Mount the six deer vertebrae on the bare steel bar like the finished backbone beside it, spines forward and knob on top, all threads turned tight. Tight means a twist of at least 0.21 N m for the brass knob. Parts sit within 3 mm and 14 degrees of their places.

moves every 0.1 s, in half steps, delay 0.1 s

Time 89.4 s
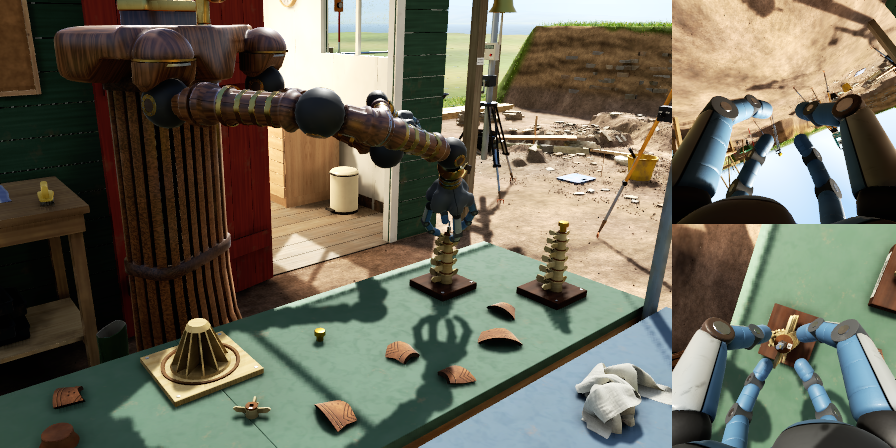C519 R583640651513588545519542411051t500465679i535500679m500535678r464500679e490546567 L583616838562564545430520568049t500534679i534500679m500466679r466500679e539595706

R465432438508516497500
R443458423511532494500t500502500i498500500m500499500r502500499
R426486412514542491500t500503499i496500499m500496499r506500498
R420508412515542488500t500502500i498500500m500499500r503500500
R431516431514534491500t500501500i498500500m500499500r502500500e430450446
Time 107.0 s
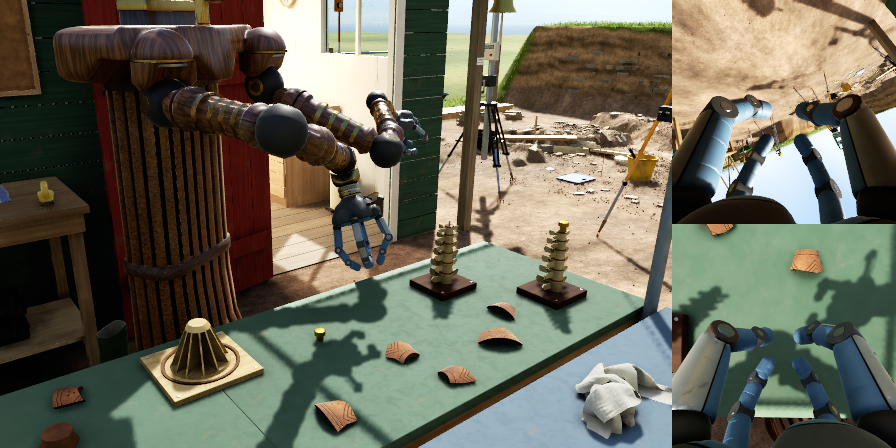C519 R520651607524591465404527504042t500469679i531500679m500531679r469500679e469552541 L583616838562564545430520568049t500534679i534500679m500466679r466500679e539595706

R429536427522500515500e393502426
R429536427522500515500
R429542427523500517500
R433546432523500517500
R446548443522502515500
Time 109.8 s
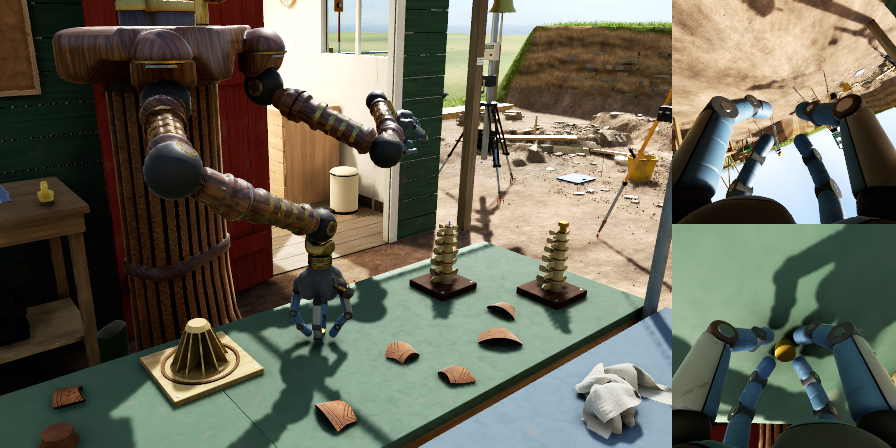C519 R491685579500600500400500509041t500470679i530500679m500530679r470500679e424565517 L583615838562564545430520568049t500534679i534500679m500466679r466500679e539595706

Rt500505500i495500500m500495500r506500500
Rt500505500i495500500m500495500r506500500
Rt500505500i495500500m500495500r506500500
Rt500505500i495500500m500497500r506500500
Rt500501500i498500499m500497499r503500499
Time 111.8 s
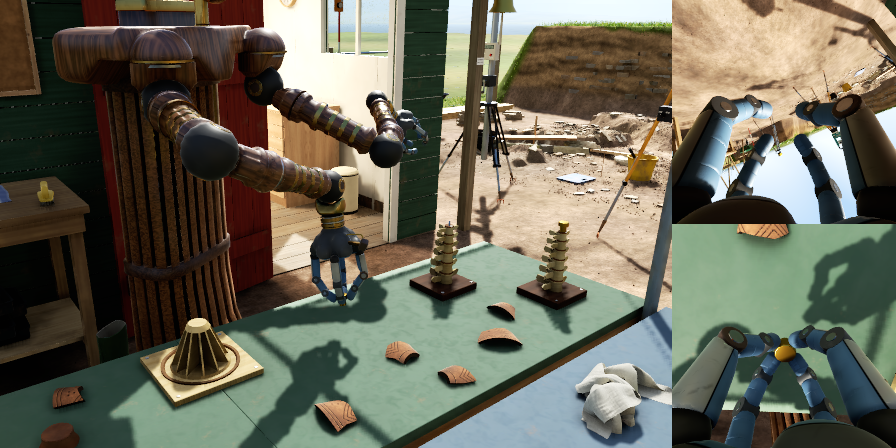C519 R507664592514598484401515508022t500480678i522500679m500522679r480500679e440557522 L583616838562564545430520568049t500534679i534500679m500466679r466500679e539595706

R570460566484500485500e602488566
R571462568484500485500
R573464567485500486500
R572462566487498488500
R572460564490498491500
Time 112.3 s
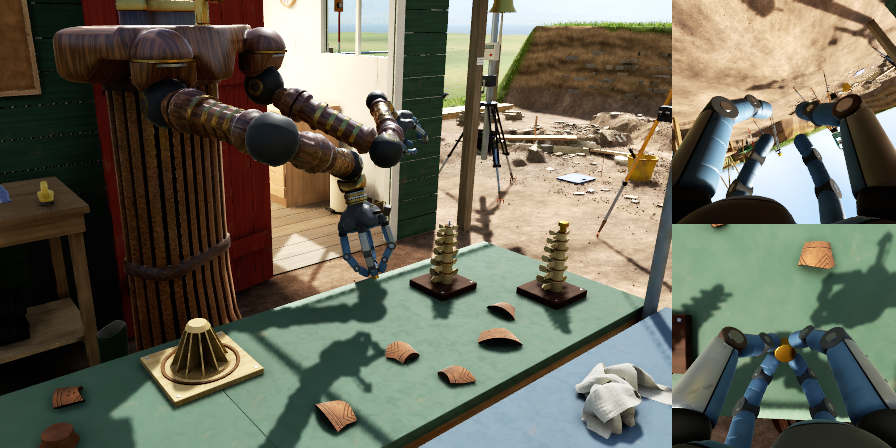C519 R528654610525592469404528505022t500480678i522500679m500522679r480500679e468555540 L583616838562564545430520568049t500534679i534500679m500466679r466500679e539595706

R571456562497500497500
R570452560505500502500
R571448557511500507500
R569448556514498510500e533484545
R570448558517498511500
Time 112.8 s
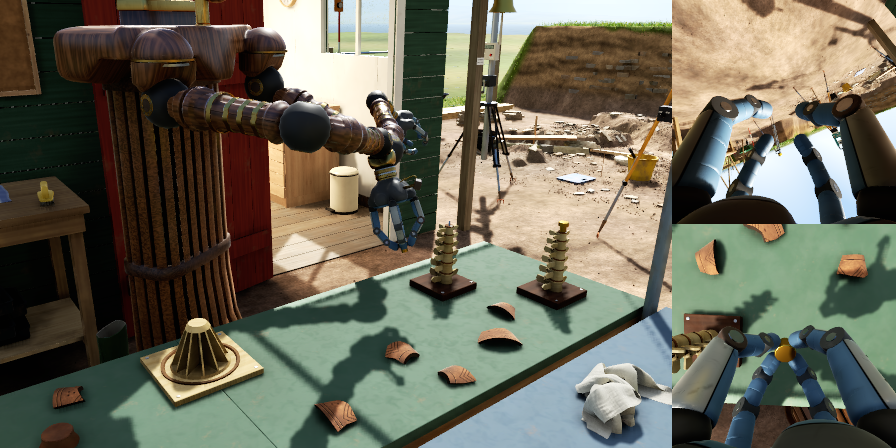C519 R549641627524593471404526505022t500480678i522500679m500522679r480500679e483551556 L583616838562564545430520568049t500534679i534500679m500466679r466500679e539595706

R571448557517500511500
R572450559517500513500
R572454559517500513500
R572458559517500513500t500511494i480501489m500480489r518500490e538498576
R572462559517500511500e536498583
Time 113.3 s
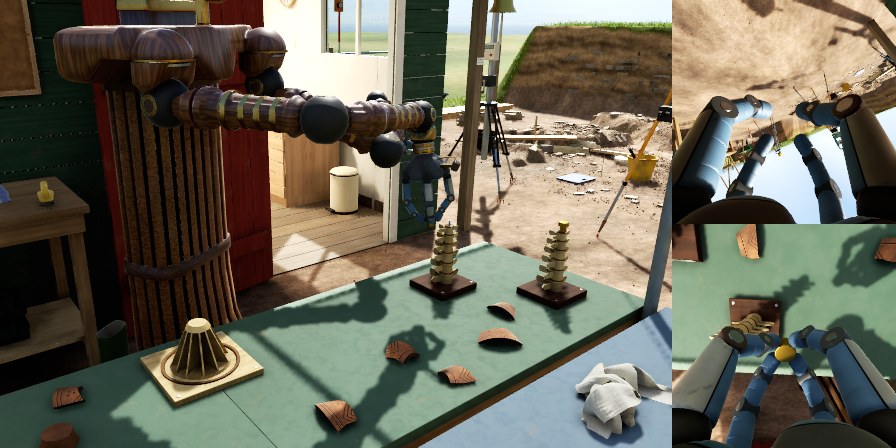C519 R569629644510599487401511508022t500480678i522500679m500522679r480500679e493550572 L583616838562564545430520568049t500534679i534500679m500466679r466500679e539595706

R566474555517500511500e532508584
R554492544515500512500
R533510526511500507500
R514516510
R500512500501500497500
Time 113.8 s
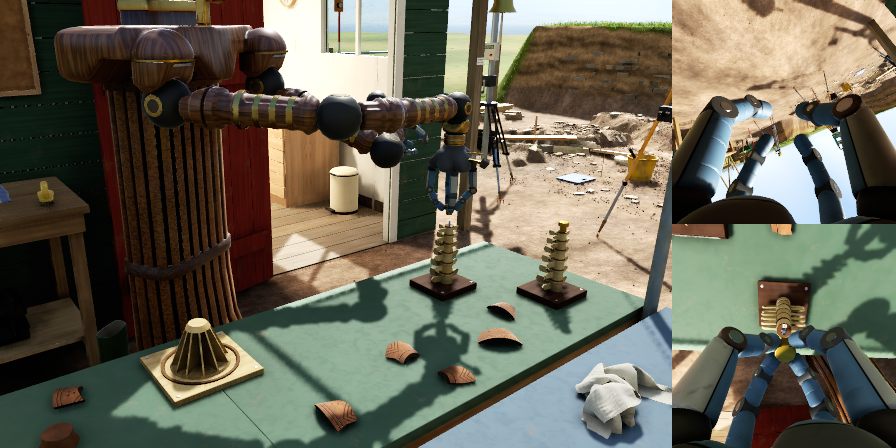C519 R584626656499600500400499509022t500480678i522500679m500522679r480500679e501551592 L583616838562564545430520568049t500534679i534500679m500466679r466500679e539595706

hold
hold
hold
R497498499
R499502496
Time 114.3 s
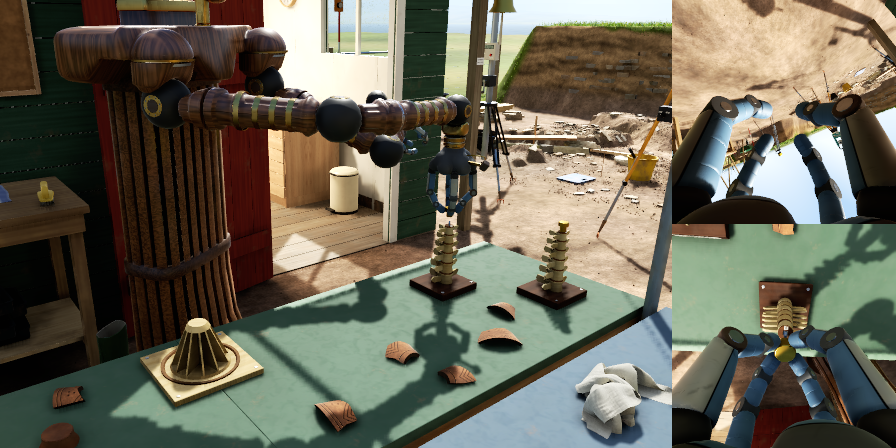C519 R584627656500600500400500509022t500480678i522500679m500522679r480500679e501553592 L583616838562564545430520568049t500534679i534500679m500466679r466500679e539595706

R499504496
R497506497
R497506497
R497506497
R497506497
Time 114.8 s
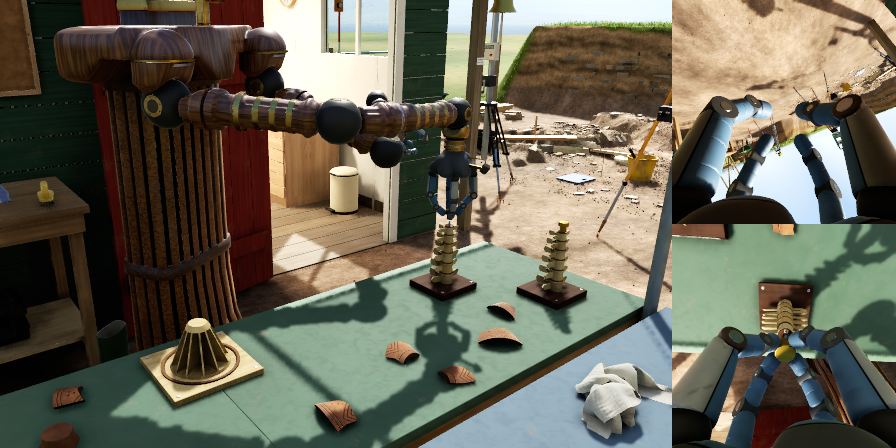C519 R585629656500600500400500509022t500480678i522500679m500522679r480500679e501554592 L583616838562564545430520568049t500534679i534500679m500466679r466500679e539595706

R497506497
R497506499
R497506499
R496498499
R497496499
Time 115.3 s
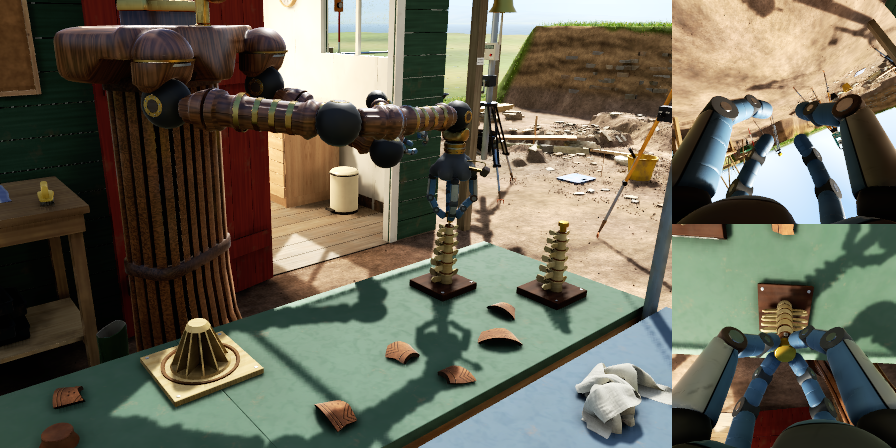C519 R585631656500600500400500509022t500480678i522500679m500522679r480500679e501555592 L583616838562564545430520568049t500534679i534500679m500466679r466500679e539595706

hold
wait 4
R497498499
R497500499
R497502499
R497504499
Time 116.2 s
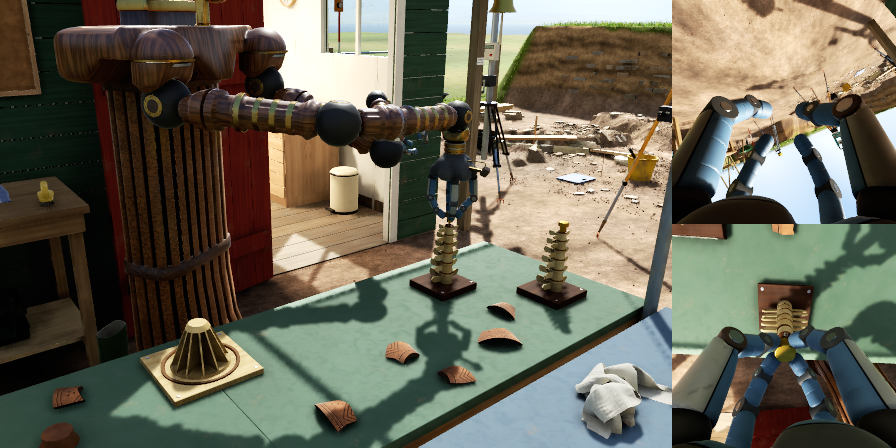C519 R585631656500600500400500509022t500480678i522500679m500522679r480500679e501555592 L583616838562564545430520568049t500534679i534500679m500466679r466500679e539595706

R497504499
R497504499
hold
R497500499
R497500499
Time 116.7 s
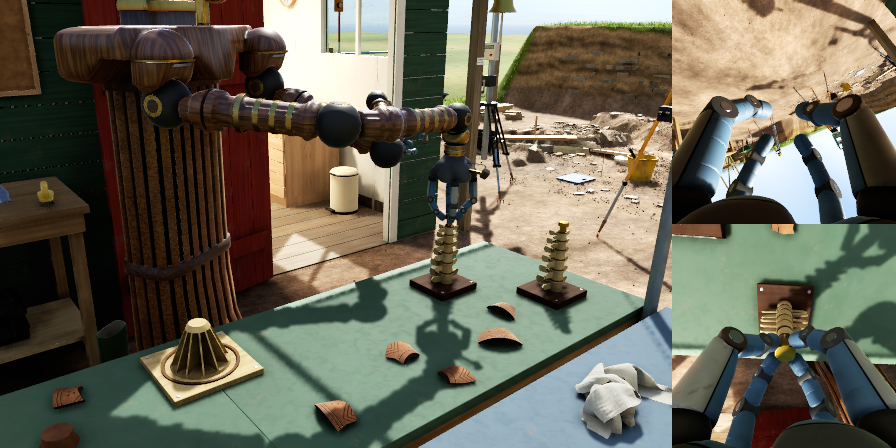C519 R585633656500600500400500509022t500480678i522500679m500522679r480500679e501556593 L583616838562564545430520568049t500534679i534500679m500466679r466500679e539595706

R497502499
R497502499
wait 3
R497500499
hold
R497498497
R496496499
hold
R496498499t501510494i480502488m501480488r517501490
R496500499
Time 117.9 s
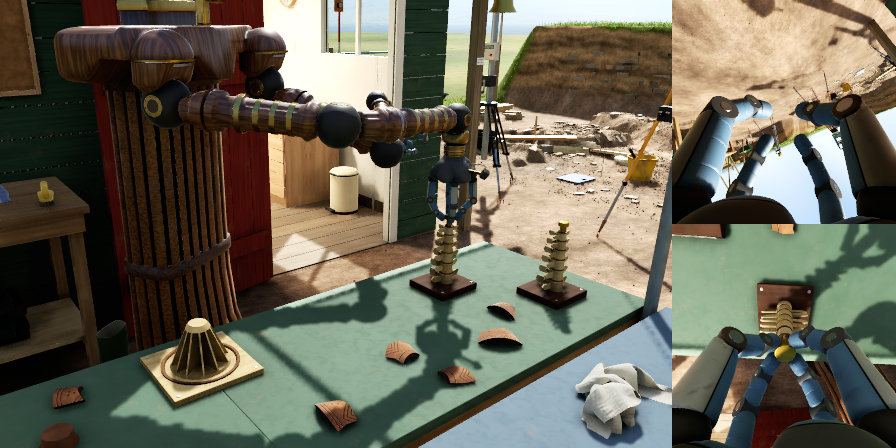C519 R584633656500600500400500509022t500479678i522500678m500521678r480500679e501556592 L583616838562564545430520568049t500534679i534500679m500466679r466500679e539595706

R496502499
R497504499
R496504501
hold
Ri480502489m501481489r517501491
R496504499
hold
R496502499
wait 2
R498502501
hold
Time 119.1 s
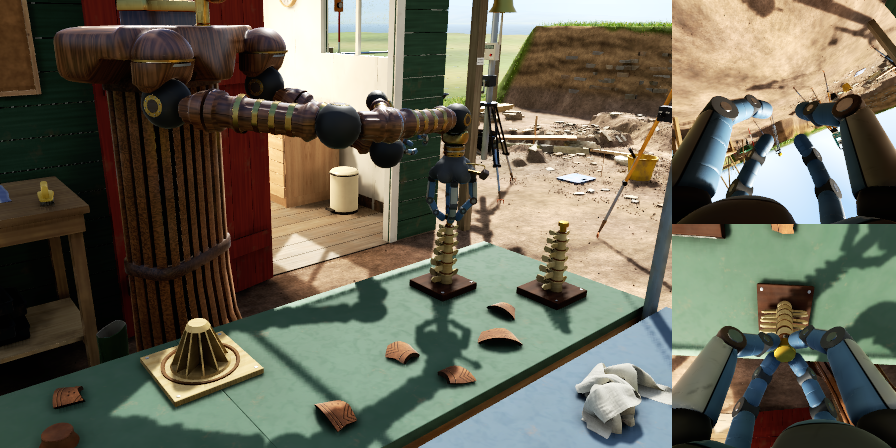C519 R584633656500600500400501509022t500479678i522500678m500521678r480500678e501557592 L583616838562564545430520568049t500534679i534500679m500466679r466500679e539595706

R499498498
R497498499
R498500501
R496502499
R496504499
hold
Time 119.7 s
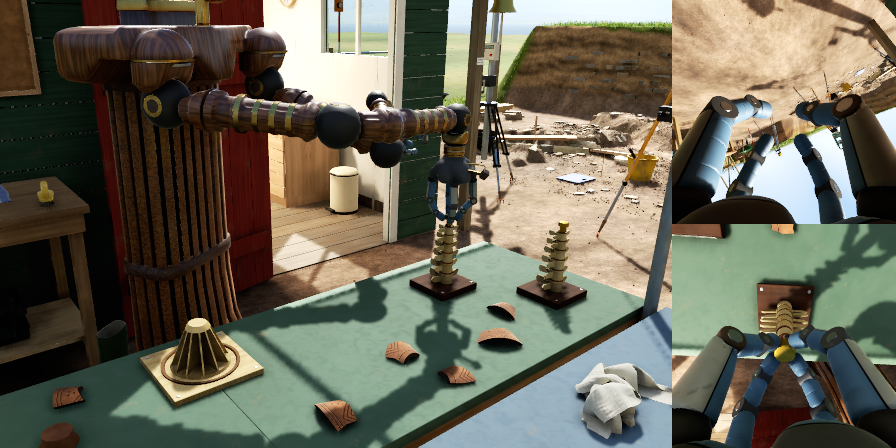C519 R584633656500600500400500509022t500479678i522500678m500521678r480500678e501557592 L583616838562564545430520568049t500534679i534500679m500466679r466500679e539595706

R497504499
R497502497
R497500497
R497500497
R494498496
hold
R495496498
R493494498
R493496498
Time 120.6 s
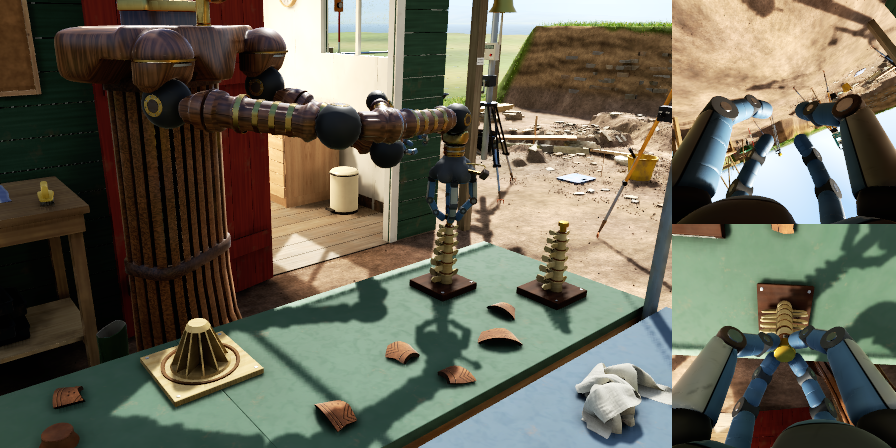C519 R584633656500600500400500509023t500479678i522499678m500521678r480499679e500557592 L583616838562564545430520568049t500534679i534500679m500466679r466500679e539595706

R496500499t501511494m501482490
R496502499
R496504499
R496506499
hold
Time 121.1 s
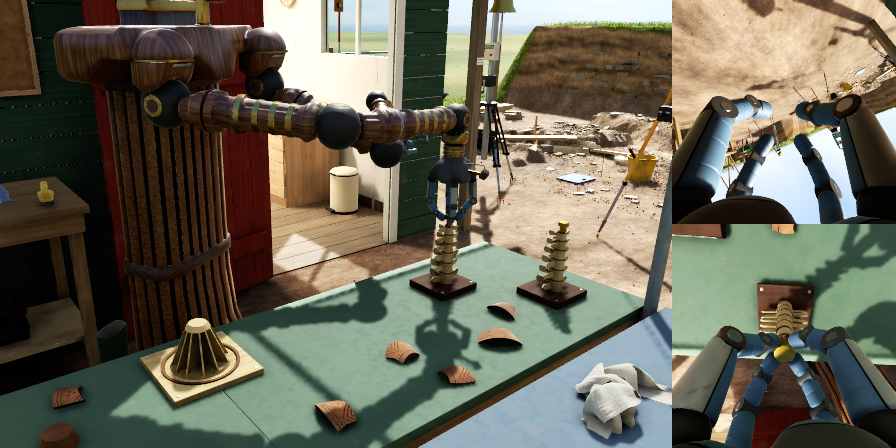C519 R584633656501600500400501509022t500479678i522499678m500521678r480500679e500557592 L583616838562564545430520568049t500534679i534500679m500466679r466500679e539595706

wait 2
R497504499
hold
R496502499
R494498502
R497500503
R497498503
R497496503
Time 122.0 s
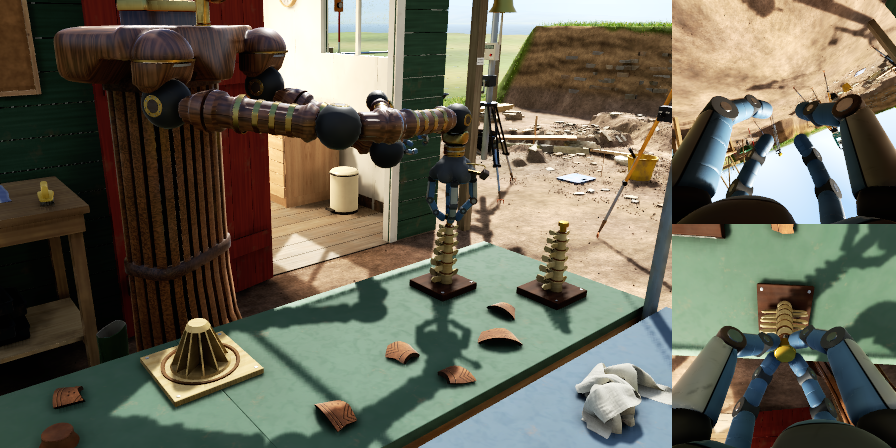C519 R584633656500600500400500509022t500479678i522500678m500521678r480500678e501557592 L583616838562564545430520568049t500534679i534500679m500466679r466500679e539595706

R496498501
R496500499
R496502499
hold
R496504501
R499502503
R500500500
R497500499
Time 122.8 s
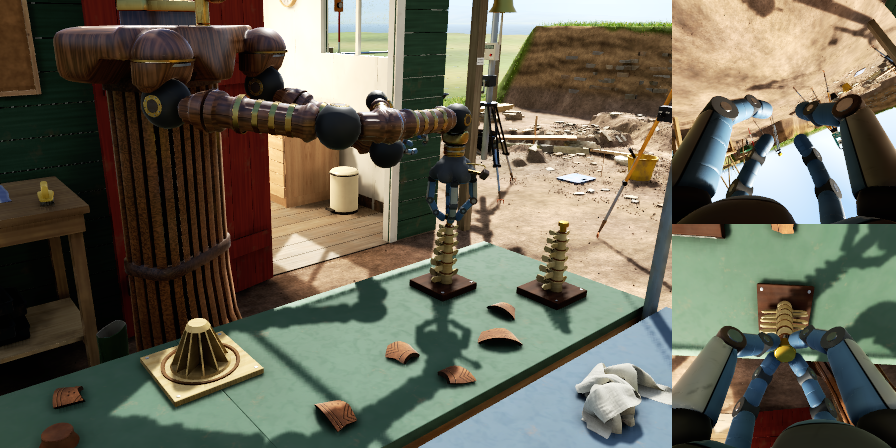C519 R584633656500600500400500509022t500479678i522500678m500522678r480500678e501557593 L583616838562564545430520568049t500534679i534500679m500466679r466500679e539595706

hold
R497502499
R497504499
hold
R500502500
R501500497
R504500499
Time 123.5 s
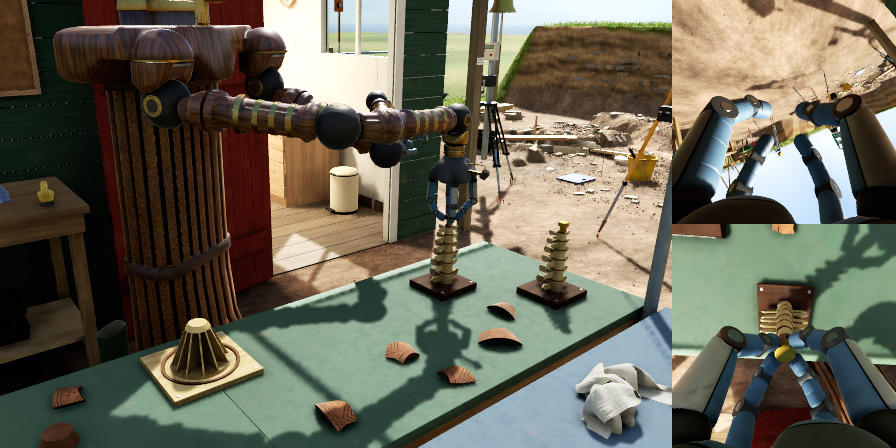C519 R585633656500600500400500509023t500480677i522500678m500522678r480500678e501557593 L583616838562564545430520568049t500534679i534500679m500466679r466500679e539595706

R503498497
R497498497t501509495i480500489
hold
R497500497
R497502497
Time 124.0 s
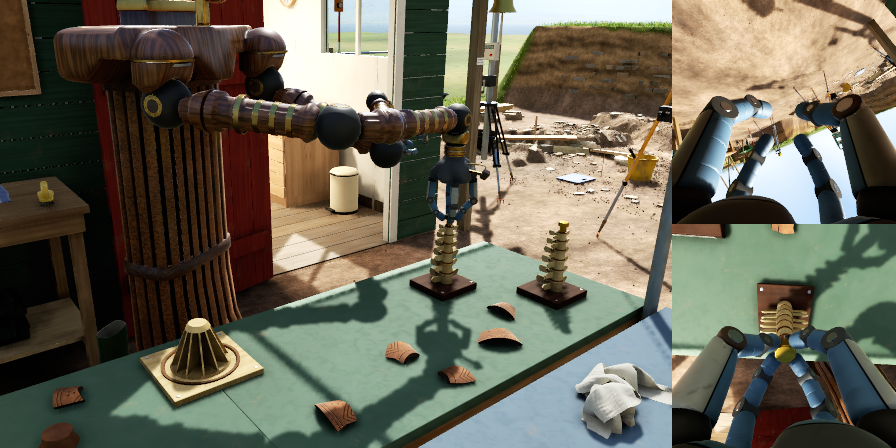C519 R585633656500600500400500509023t500480677i522500678m500522678r480500679e501557593 L583616838562564545430520568049t500534679i534500679m500466679r466500679e539595706

hold
R499502496
R498500494
R499500492
R499500496
R497502497
hold
R497504497
hold
R497502497
R495500493
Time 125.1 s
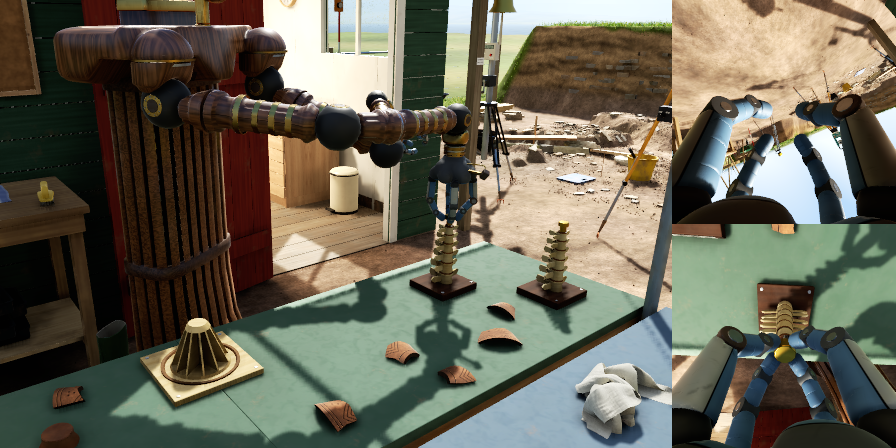C519 R585633656500600500400500509023t500480677i522500678m500522678r480500679e500558592 L583616838562564545430520568049t500534679i534500679m500466679r466500679e539595706

R495500491
R495498491
R494496496
R495498498
R495500498
R495502498
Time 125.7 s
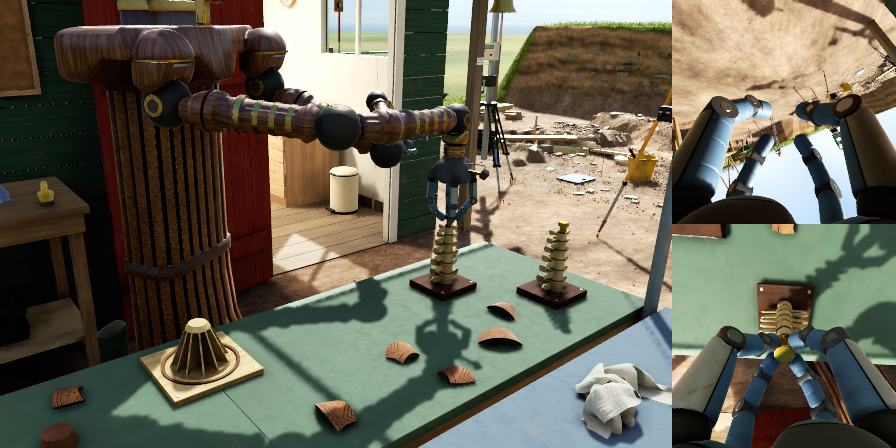C519 R584633655500600500400500509023t500479678i522500678m500522678r480500679e500558592 L583616838562564545430520568049t500534679i534500679m500466679r466500679e539595706

R495504498
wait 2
R492502496t501510495m502482491r519501490
R493500498
R496502499
hold
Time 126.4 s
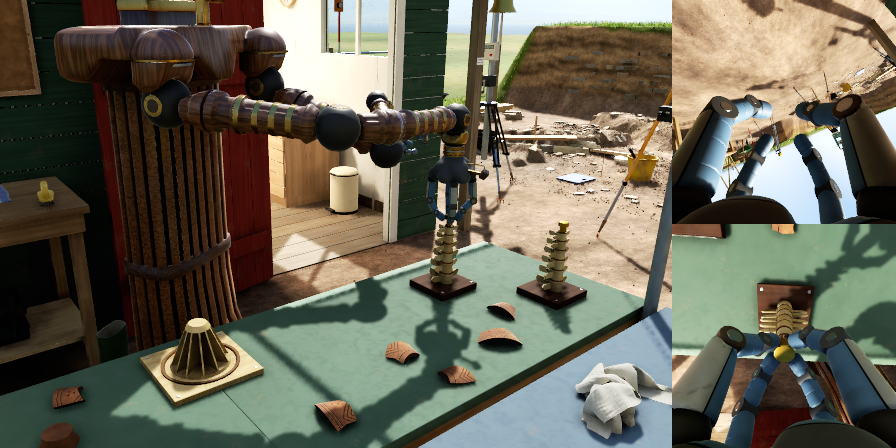C519 R584633656501600500400501509023t500479678i522499678m500521678r480499679e500558592 L583616838562564545430520568049t500534679i534500679m500466679r466500679e539595706

hold
hold
R493502498
R492500501
R492500501
R490498501
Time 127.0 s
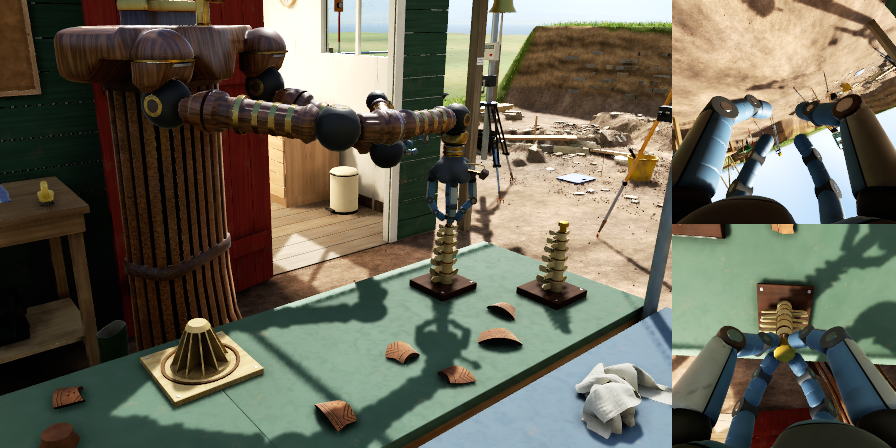C519 R584633656501600500400501509022t500479678i522499678m500521678r480499679e500558592 L583616838562564545430520568049t500534679i534500679m500466679r466500679e539595706

R492496503
R496498501t501512494i480503489m502484491r518502490
R496500501
R496502501
R496504501
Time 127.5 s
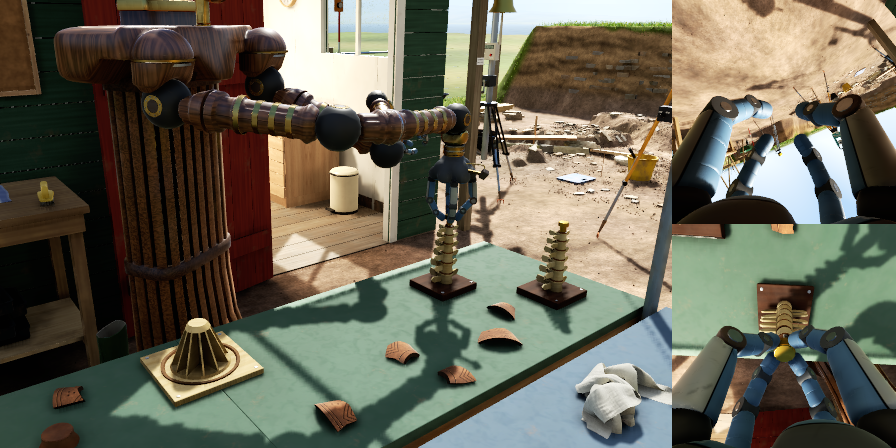C519 R584633656501600500400501509022t500479678i522499678m500521678r480499679e500558592 L583616838562564545430520568049t500534679i534500679m500466679r466500679e539595706

R494504502
R493502505
R494500506
R497500503
hold
R496502501
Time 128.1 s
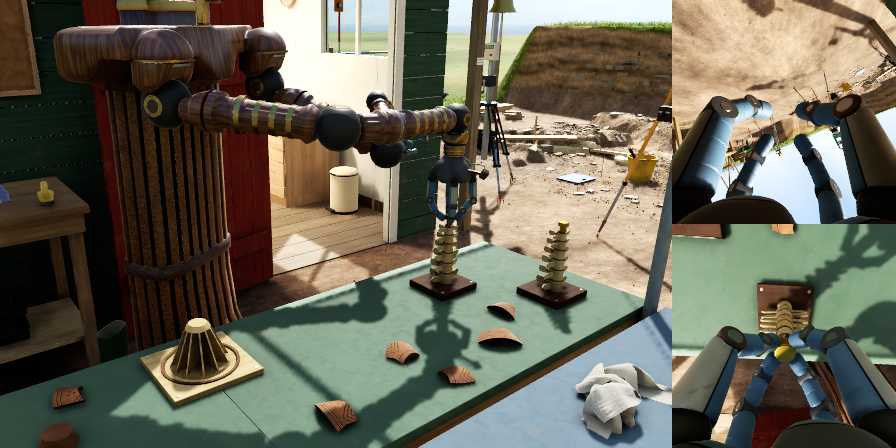C519 R584633656500600499400500509022t500479678i522500678m501521678r480500678e500558593 L583616838562564545430520568049t500534679i534500679m500466679r466500679e539595706

hold
R496504501
hold
R498500505
R497500503
R496502501
hold
R497504499
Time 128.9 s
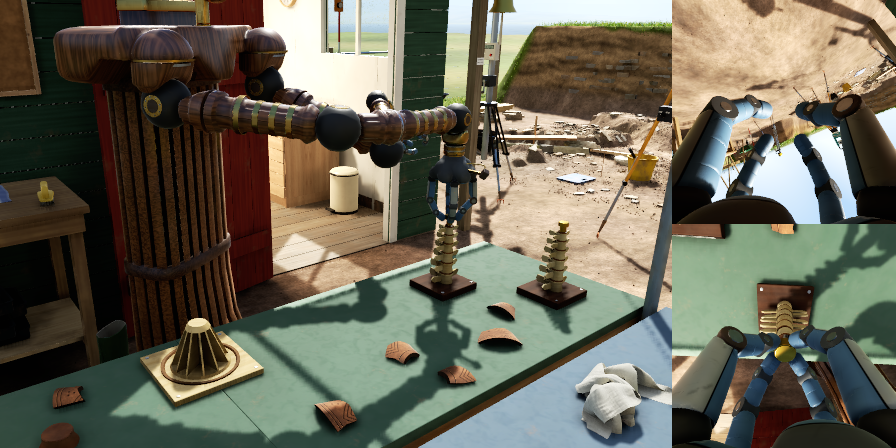C519 R584633656500600499400500509022t500480678i522500678m501522678r481500678e501558593 L583616838562564545430520568049t500534679i534500679m500466679r466500679e539595706

hold
R499500503t501510495m500482491
R499500504t501510495
R500500506t501510494m500482490
R502498506t501510494
R499496503t501510495
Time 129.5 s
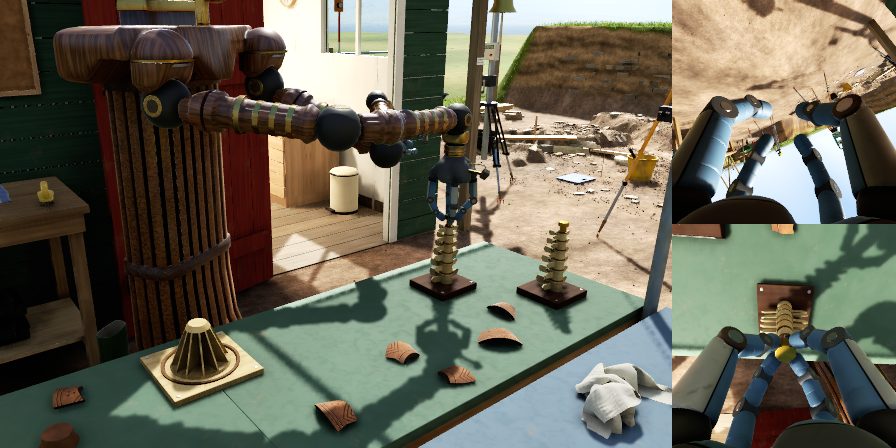C519 R585633656500600499400500509022t500480677i523500678m501522679r481501678e501558593 L583616838562564545430520568049t500534679i534500679m500466679r466500679e539595706

R496498499t501509495r517499490
R497500499t501510495
R498502501t501510495m500481490
R496504501t501510495
R498504501t501510495
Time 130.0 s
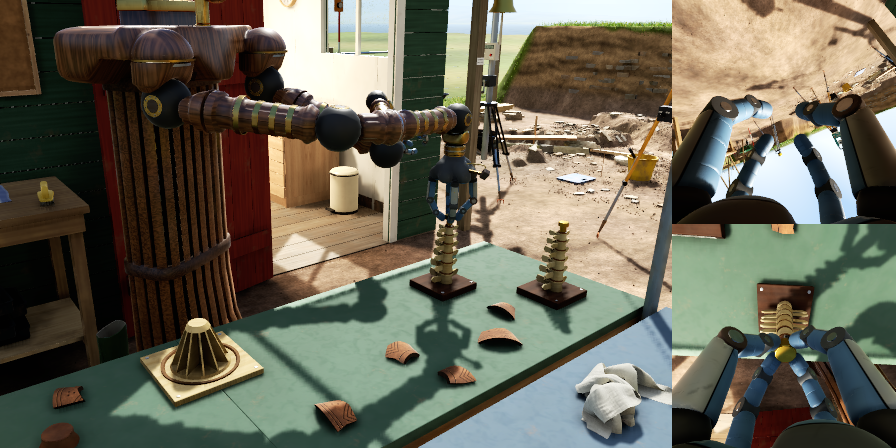C519 R585633656500600499400500509022t500480678i522500678m501522678r481500678e501558593 L583616838562564545430520568049t500534679i534500679m500466679r466500679e539595706

R501502502t501510495
R500500500t501510495r517500491
Rt501510495
R497502499t501510495
Rt502510495
R497504499t502510494
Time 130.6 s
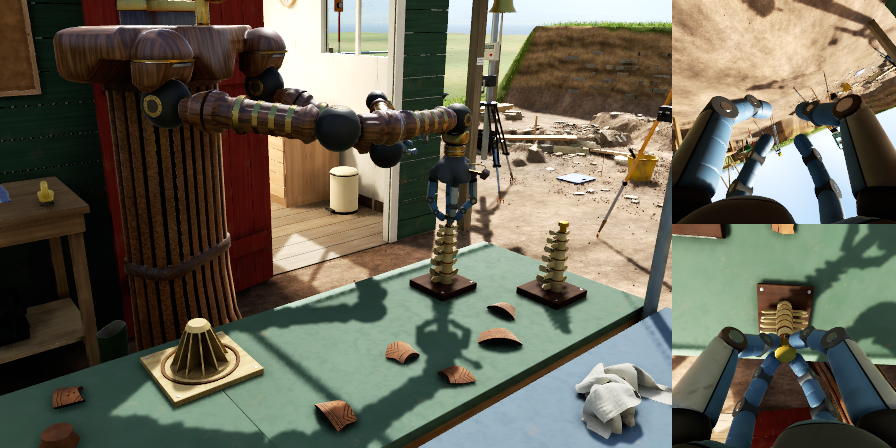C519 R585633656500600500400500509022t500480678i522500678m500522678r480500679e501558593 L583616838562564545430520568049t500534679i534500679m500466679r466500679e539595706

Rt502510494
R499502498t502510494
R503500497t502510495
Rt502510495
R503498497t502509495i479500488
R501498496t502509495
R497500497t502509495
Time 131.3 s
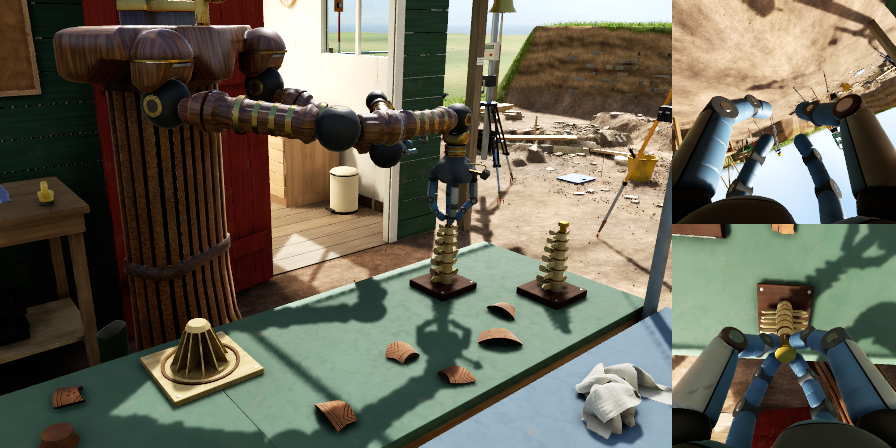C519 R585633656500600500400500509023t500481677i522501678m500523679r480501679e501558593 L583616838562564545430520568049t500534679i534500679m500466679r466500679e539595706

Rt502509495r518499490
R497502497t502509495m501480489
Rt502509495
R499504496t502510495
R501502496t502510495i480501489
R500500494t502510495m501481490
R498500494t502510495
